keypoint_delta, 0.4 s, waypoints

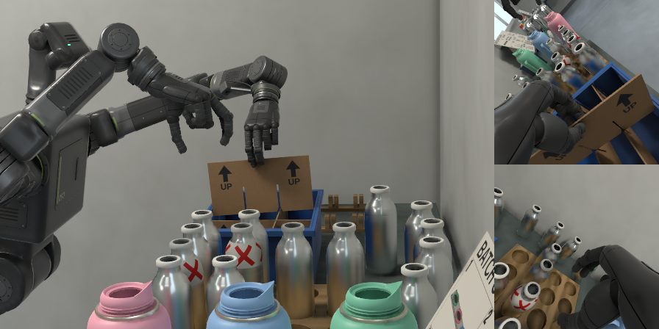R -92 259 1431, 18 98 -2, 98 -18 -13, 63, tips 15 8 124, 24 86 126, 6 86 125, -10 40 66, -21 39 59. L 5 379 1810, 2 99 -10, 23 9 97, 0, tips 16 -44 121, 23 -58 124, 4 -57 120, -9 -33 67, -20 -33 62. Base. Camera 1384, -1 21 98, 100 5 0

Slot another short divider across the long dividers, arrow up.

R501500500504499499495501500t500500500i500500500m500500500r500500500l500500501 L512570498491500500491500500t500490496i499506498m500504498r499500501l500500500 B500500500
